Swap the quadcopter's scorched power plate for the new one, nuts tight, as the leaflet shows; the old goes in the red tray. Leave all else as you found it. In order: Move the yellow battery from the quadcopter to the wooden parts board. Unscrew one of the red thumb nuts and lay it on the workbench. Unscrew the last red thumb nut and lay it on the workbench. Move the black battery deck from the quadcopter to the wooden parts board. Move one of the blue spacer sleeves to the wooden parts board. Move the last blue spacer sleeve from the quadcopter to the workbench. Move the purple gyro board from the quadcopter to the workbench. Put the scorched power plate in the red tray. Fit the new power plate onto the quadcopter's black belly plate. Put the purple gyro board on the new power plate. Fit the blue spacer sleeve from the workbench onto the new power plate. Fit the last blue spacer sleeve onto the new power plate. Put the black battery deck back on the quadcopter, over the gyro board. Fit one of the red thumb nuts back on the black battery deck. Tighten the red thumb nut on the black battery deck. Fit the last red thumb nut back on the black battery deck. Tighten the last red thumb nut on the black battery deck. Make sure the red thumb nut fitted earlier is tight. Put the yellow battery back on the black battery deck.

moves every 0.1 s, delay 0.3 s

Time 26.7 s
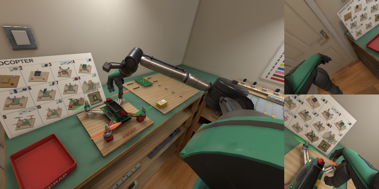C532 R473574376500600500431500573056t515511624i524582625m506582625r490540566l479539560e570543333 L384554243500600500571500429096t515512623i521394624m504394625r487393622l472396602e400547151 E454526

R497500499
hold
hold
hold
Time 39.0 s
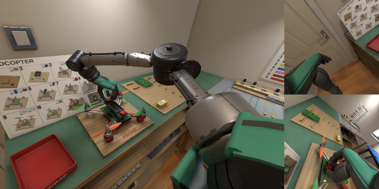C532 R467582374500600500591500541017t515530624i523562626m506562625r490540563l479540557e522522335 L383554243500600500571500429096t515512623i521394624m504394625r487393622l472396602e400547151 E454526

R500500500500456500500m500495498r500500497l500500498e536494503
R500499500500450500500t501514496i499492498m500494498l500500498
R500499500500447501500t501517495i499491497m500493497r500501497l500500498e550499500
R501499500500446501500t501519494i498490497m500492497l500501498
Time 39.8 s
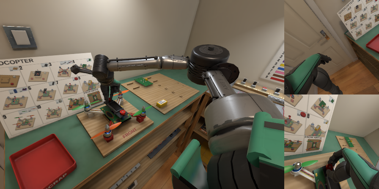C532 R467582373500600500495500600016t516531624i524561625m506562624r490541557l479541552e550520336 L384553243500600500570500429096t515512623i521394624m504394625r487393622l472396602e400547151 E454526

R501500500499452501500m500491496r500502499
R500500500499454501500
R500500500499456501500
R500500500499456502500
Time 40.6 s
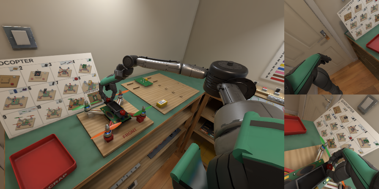C532 R467582373500600500401500511015t515531624i524561626m506562625r490543556l478542551e566529334 L384553243500600500571500429096t515512623i521394624m504394625r487393622l472396602e400547151 E454526

R500501500500448501500
R500501500500454500500e445502502
R500501499500462500500
R500500499500472499500
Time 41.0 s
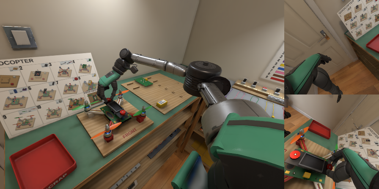C532 R467582373499600500420499439015t515531624i524561626m506562625r490543556l478542551e551532338 L384553243500600500571500429096t515512623i521394624m504394625r487393622l472396602e400547151 E454526

R500501500500482499500
R500501500501491499500
hold
hold
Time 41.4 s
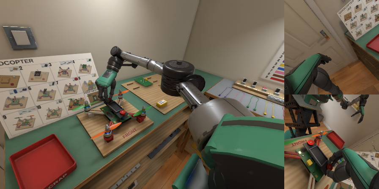C532 R467581373499600499459499409015t515531624i524561626m506562625r490543556l478542551e531533338 L384554243500600500571500429096t515512623i521394624m504394625r487393622l472396602e400547151 E454526

hold
R500497500500508499500t501513496i498492497m500495498
R501494500500518499500t500503499i500498499m500499499
R501494500500534499500t500499500i500501500m500501500e545493503
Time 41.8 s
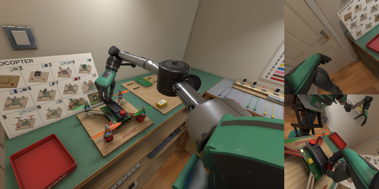C532 R467582373499600500463499407015t516531624i524561626m506561625r490543556l478542551e528534338 L384554243500600500571500429096t515512623i521394624m504394625r487393622l472396602e400547151 E454526

R501495500501547500500t501498500i500501500m500501500e561493500
R501498500500554500500i500502500m500503500e562494496
R501499500500556500500t500496500i500503500m500503500
R500499500500553500500t500495500i500507500m500505500r500498504l500499502
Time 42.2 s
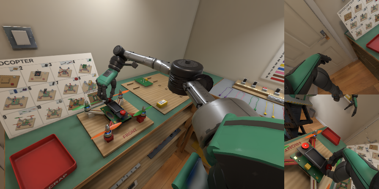C532 R467580373501600500433500425016t515531624i525562626m506562624r490543556l478542551e538532339 L384554243500600500571500429096t515512623i521394624m504394625r487393622l472396602e400547151 E454526

R500499499500550501500i499506500m500505501r500499503l500498505
R500499499501548501500t500498501r500498507l500499504
R500499499501546500500r500500504
R500500500501545500500r500500504l500500502e506493498
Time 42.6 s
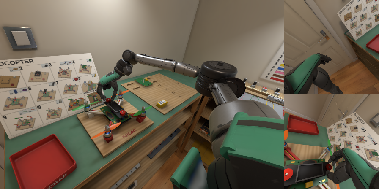C532 R467580374501600499400501494026t516526624i524567626m506567625r490542558l478541552e560531336 L383554243500600500571500429096t515512623i521394624m504394625r487393622l472396602e400547151 E454526

R500500500500546499500r500500502
R499499500500548499500r500500502
R499500500501551499500l501500502e476486505
R499500501501554499500r500500502
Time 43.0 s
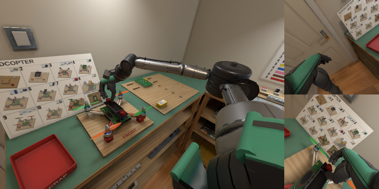C532 R467581373500600499418500557030t516525625i524569626m506569625r490541563l478540556e568530333 L383554243500600500571500429096t515512623i521394624m504394625r487393622l472396602e400547151 E454526

R500500501501555498500r500499501
R500500501500556498500r500499501l500499501
R500500501500556498500e446489503
R500500500500556497500
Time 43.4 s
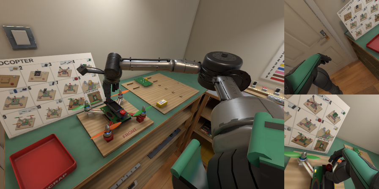C532 R467580373498600499479501598030t516525625i524569626m506569625r490541565l479540559e560524335 L384553243500600500571500429096t515512623i521394624m504394625r487393622l472396602e400547151 E454526

R500499500500556497500
R500500500500554498500e452504495
R500503500500542498500
R500505499499527498500
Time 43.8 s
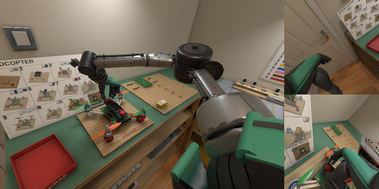C532 R467580374498600500557501582030t516525625i524569626m506569625r490540566l478539559e539521337 L383554243500600500571500429096t515512623i521394624m504394625r487393622l472396602e400547151 E454526

R500505499499514499500e487503497
Re495498498
hold
hold
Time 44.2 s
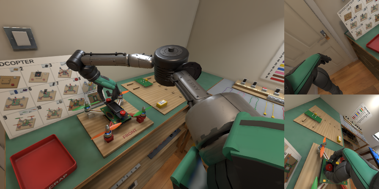C532 R467582374500600499591501541030t516525625i524569626m506569625r490540566l478539559e523523335 L383554243500600500571500429096t515512623i521394624m504394625r487393622l472396602e400547151 E454526

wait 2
Rt499507500i500495500m500495500
hold
Rt500507500i500494500m500494500
Rt500501500i500494500m500494500
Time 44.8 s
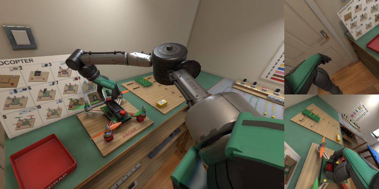C532 R467581373500600500592501540030t516525625i524569626m506569625r490540566l478539559e522522335 L384553243500600500571500429096t515512623i521394624m504394625r487393622l472396602e400547151 E454526

R501500500t501508498i500497499m500497499
Rt501516495i499494498m500494497r500500497l501501498
Rt502524491i498492496m500492495
Rm500491496r500500497l501501497
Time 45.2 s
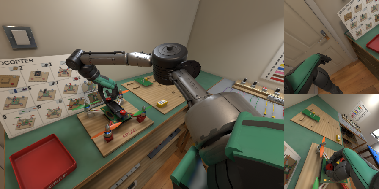C532 R467581373500600500592500540019t515529625i524563626m506564626r490540566l478539559e522522335 L384553243500600500571500429096t515512623i521394624m504394625r487393622l472396602e400547151 E454526

R501499500500497500500t502523492i499490497m499489496r500500497
R501499500500491500500t502521492r500500497l500500498
R501499500500482501500r500500497l500500498
R501499500500472501500t501522492r500500497l500500498
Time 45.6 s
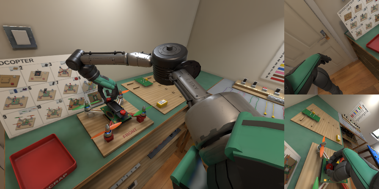C532 R467581373500600499592500540016t515532624i523563625m507564625r490540563l479540557e522522335 L384553243500600500571500429096t515512623i521394624m504394625r487393622l472396602e400547151 E454526

R501500500500462501500e531493504
R501499500501454501500r500501497l500501498
R501499500501449501500
R501500500500447501500e548503500
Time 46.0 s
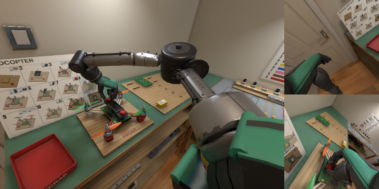C532 R467581373500600499574501567015t516532624i524562625m505563625r490540559l479540554e528521336 L384553243500600500570500429096t515512623i521394624m504394625r487393622l472396602e400547151 E454526

R500499500500446501500r499501499l500501498
R500499500500446501500
R500499500500447501500e543514493
R500499500500448501500r500502499
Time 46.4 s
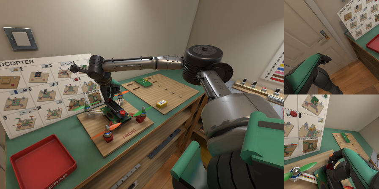C532 R467582374500600500509500600015t515532624i524562625m505563625r490541557l478541552e546521337 L383554243500600500571500429096t515512623i521394624m504394625r487393622l472396602e400547151 E454526

R500499500500450502500
R500499500499452502500
R500499500499454501500e506505499
R500500500500455501500
